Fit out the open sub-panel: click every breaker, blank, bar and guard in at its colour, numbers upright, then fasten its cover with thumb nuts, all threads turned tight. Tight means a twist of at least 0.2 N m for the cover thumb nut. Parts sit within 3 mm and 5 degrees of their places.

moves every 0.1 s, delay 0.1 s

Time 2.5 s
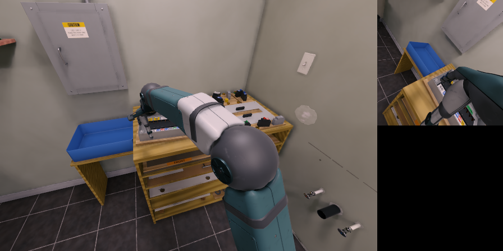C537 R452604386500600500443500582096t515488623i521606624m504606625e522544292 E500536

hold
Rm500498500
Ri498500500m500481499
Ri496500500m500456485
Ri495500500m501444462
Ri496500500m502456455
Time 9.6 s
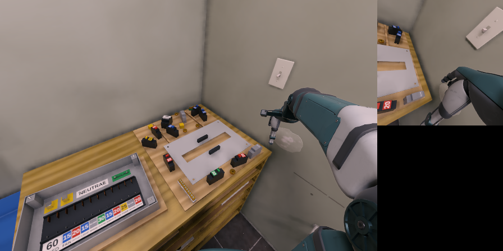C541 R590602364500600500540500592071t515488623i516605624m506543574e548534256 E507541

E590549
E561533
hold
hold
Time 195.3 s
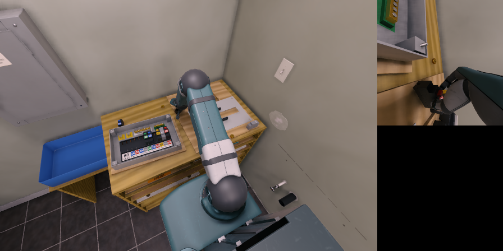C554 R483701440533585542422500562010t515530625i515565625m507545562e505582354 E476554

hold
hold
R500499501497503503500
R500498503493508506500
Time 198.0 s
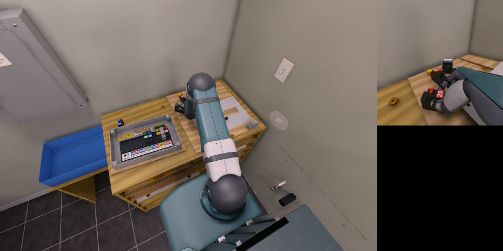C554 R485702440441572536551500586010t515530624i515566625m507545562e511587358 E476554

Rt500495500i500505500
Rt500492500i500506500m500499505
Rt500494500i500504500m500499506
Ri500501500m499501507
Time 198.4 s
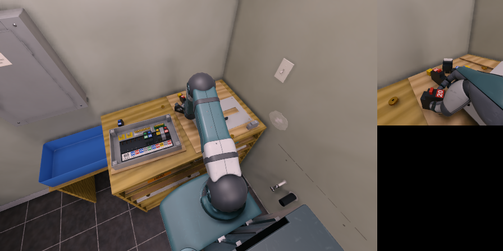C554 R485702440441572535551500586019t515524624i515572626m507544565e511588358 E476554

Rm499500506
Rm500500505
Rm500500502
Rm500500502
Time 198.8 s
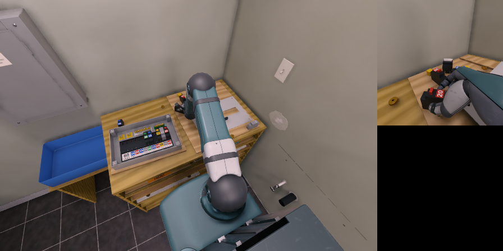C554 R485702440441572536551500586021t514522624i515572626m506544572e511588358 E476554

Rm500500502
R500498500
R500491500
R500483500500499499500t501494500i500506500
R499478500502494492500t501489500i500511500
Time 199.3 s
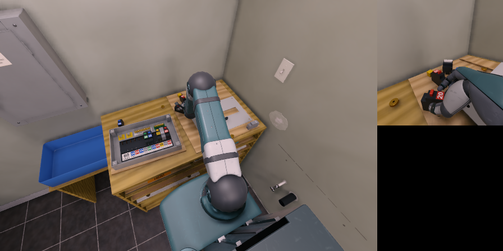C554 R485701440441572536551500586021t514522624i515572626m506544574e511586357 E476554

R498478501504488484500
R497485501505483477500
R496493500505480474500
R495497500506479473500
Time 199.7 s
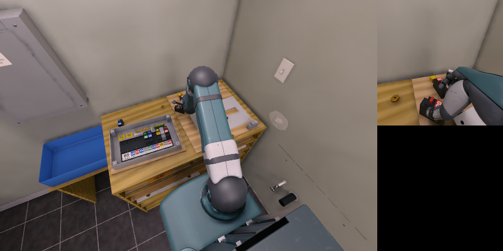C554 R484693440455584530532484593037t515511624i515582626m506544574e511579355 E476554

R496499500507479472500
R496499500507479472500
R496500500507479472500
R495500499507479472500
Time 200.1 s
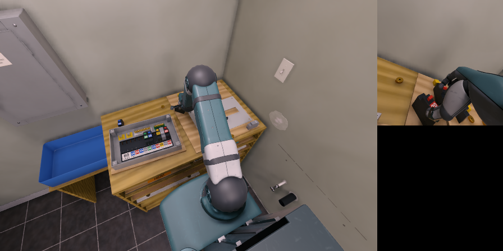C554 R484693440478593529498470595037t515511624i515583626m506544574e510578354 E476554

R495500498507479473500
R495500498507479473500
R496501498508478472500
R497502498508478472500
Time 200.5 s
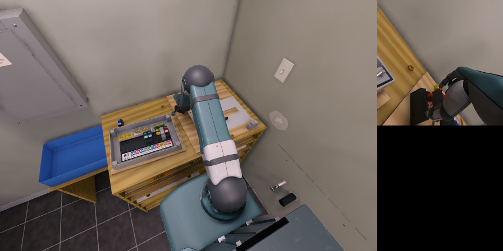C554 R483693440510592538452471583037t515511624i515583626m506544574e508577353 E476554

R497503497508479473500
R497502497508479473500
R498502498508480474500
R499502498506484480500
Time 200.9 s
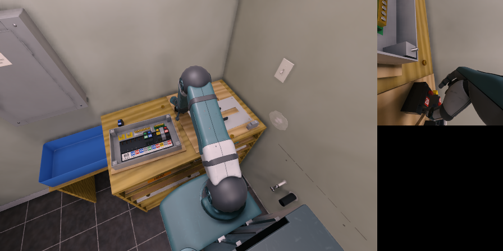C554 R483693440528580553424485563037t515511624i515583626m506544574e505578352 E476554

R499502498504490487500
R499501499502495493500
hold
hold
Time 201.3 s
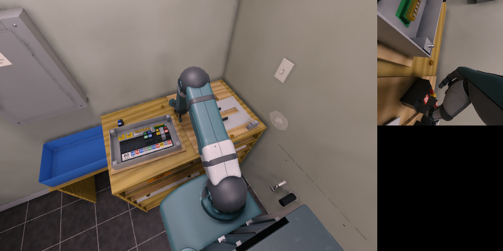C554 R483693440535569563412500548037t515511624i515583626m506544574e504578352 E476554

R500507502
R500514503
R500517503
R500514501
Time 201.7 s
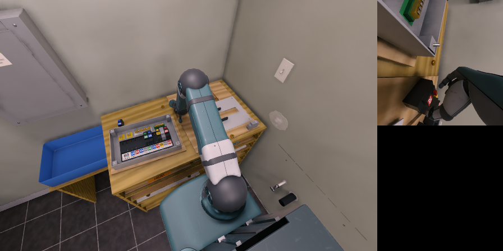C554 R483697440535569563412500548037t515511624i515583626m506544574e504581353 E476554

R500508500
hold
hold
Rt500506500i500495500
hold
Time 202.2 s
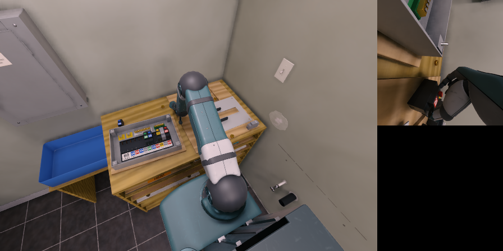C554 R483700441535569563413500548037t515511624i515583626m506544574e504584355 E476554

hold
Rt500504500i500495500
Rt500503500i500495500
Rt500499500i500495500
Rt500501500i500498500
Rt500505499i500494499m500500499
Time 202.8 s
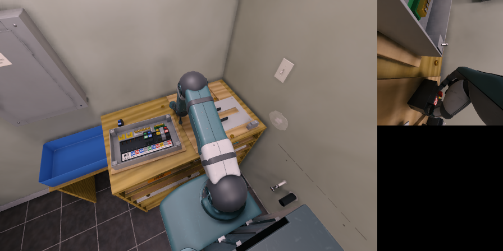C554 R483700441535569563413500548029t515516624i515575626m506544574e504584355 E476554

Rt501511498i501491498m500500497
Rt501511498i501490498
Rt500512498i501489498m500500497
Rt500511499m500500497
Rm500500497
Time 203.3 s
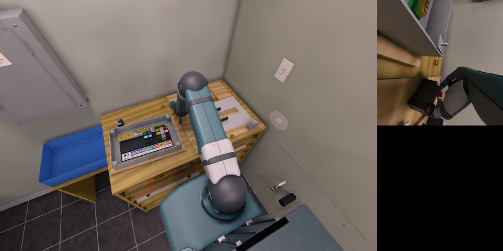C554 R483700441535569563413500548027t516518624i515574625m506544571e504584355 E476554

Rm500500497
hold
R500501500m500500497
R500504500499501501500
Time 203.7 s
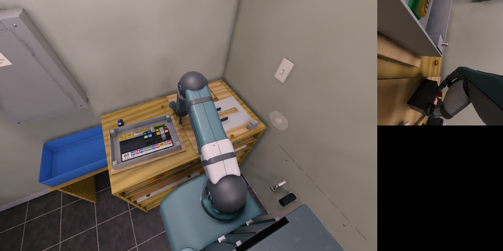C554 R483700441535569563413500548026t515518624i515574625m506544568e504584355 E476554

R500507500497502502500
R501505502489507507500m500500497
R501503504482514512500
R502502506480518515500t505511499m500501498
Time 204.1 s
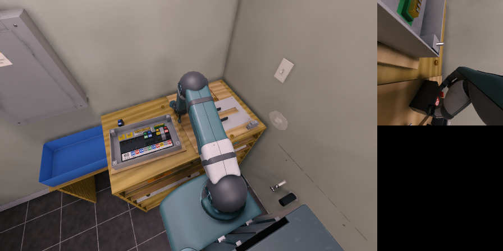C554 R482701441534575557415499553026t512518624i515574625m506544565e504584355 E476554

R503503505480521516500
R504503505482523517500
R504504504484525517500
R505505503486526518500
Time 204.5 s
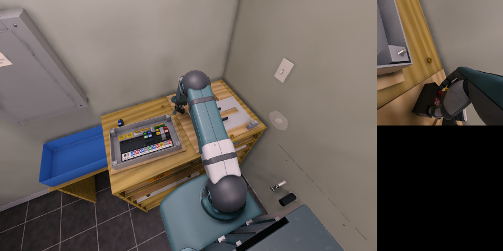C554 R483701442525594522437498578027t512517624i515574625m506545563e506583355 E476554

R505505502489527518500t507511499i501490499
R506505501491528519500
R506506500493528519500
R505506500495528519500
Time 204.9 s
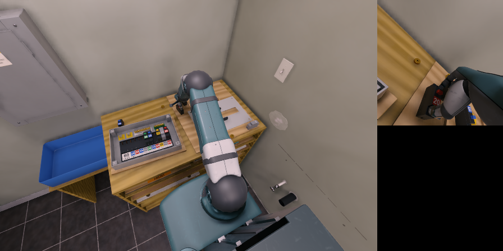C554 R483700443506600504467499594027t512517624i515574625m506545563e508584356 E476554

R505506499497527520500
R505506498499527520500
R505507497501525520500
R504507497502519516500
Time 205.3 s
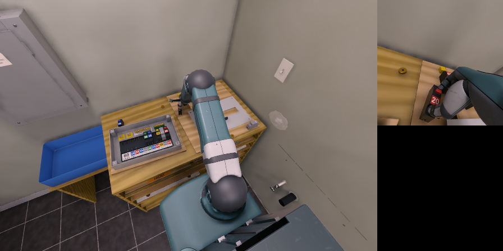C554 R484700442479598501505500600027t514517624i515574626m506545563e510583356 E476554

R503507498502513511500t504509499i501492499
R502504499t500503500i500497500
R502501499501503502500t499499500i500501500
R501500500t499496500i500503500
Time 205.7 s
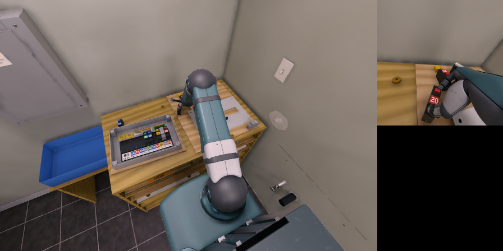C554 R484700442464593509524500597028t515517624i515575626m506545563e511583356 E476554

R501500500500500500500t499496500i500504500
R499500501499495495500
R498499502499490491500
R497499502499487489500t499498500
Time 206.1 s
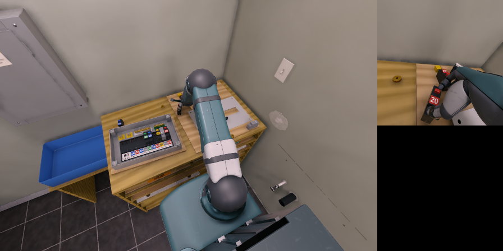C554 R484700442467594507520500598033t515514624i515579626m506545563e511583356 E476554

R497499501498488490500t500506500i500494500m500498511
R498499500499492494500
Ri500494500
Rt500501500
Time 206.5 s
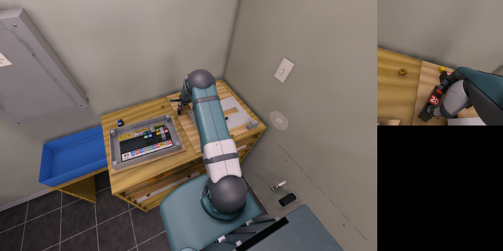C554 R484700442478598502506500600027t515517625i515575626m506543572e510583356 E476554

R500500501500500500500t500504499i500493498m500501500
Rt501508499i501489498m500500497
R500499500t501512498i501488497
R500493500i501490498m500500497
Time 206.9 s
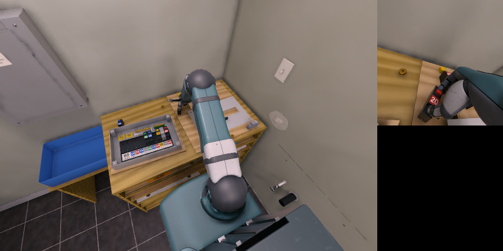C554 R484700442478598502506500600027t515516624i515573625m506543572e510583356 E476554

R500486500i501490498m500500497
R500482500m500500497
R500482499i501489498m500500497
R500488500
